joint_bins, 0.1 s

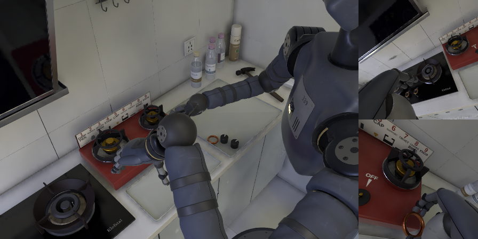R joints 3 38 -24 106 -2 -89 86, 447 -362 105, 0 0 -100, 54 -84 0, 43, tips 15 15 125, 24 72 125, 6 73 125, -10 43 56, -22 41 51. L joints 63 46 -46 123 61 -91 38, 494 150 436, 0 0 -100, -91 41 0, 96, tips 15 12 123, 21 -106 124, 4 -106 125, -13 -107 122, -28 -104 102. Torso joints 874. Base. Camera 357 603 1026, 8 -73 -67, -100 -8 -3

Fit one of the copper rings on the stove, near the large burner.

138 124 122 122 129 135 117 73 128 128 128 128 128 128 128 128 128 128 128 128 128 128 128 128 128 128 128 128 128 128 255 128 128 128 128 128 128 128 128 128 128 128 128 128 128 128 128 128 128 128
